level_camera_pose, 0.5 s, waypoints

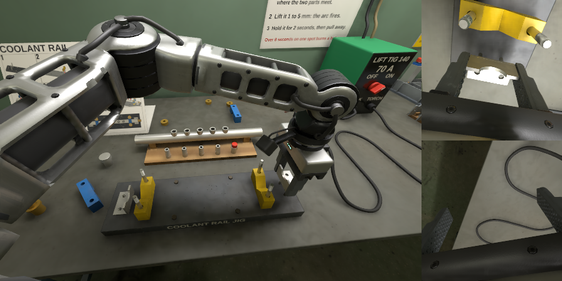R 399 186 147, 7 100 6, -66 0 75, 110. L 171 332 233, 0 100 0, -10 0 100, 56. Base. Head 14 42. Camera 402, 0 68 74, 100 0 0
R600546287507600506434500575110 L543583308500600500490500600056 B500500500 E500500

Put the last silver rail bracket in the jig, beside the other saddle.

L541586308500600500490500600045
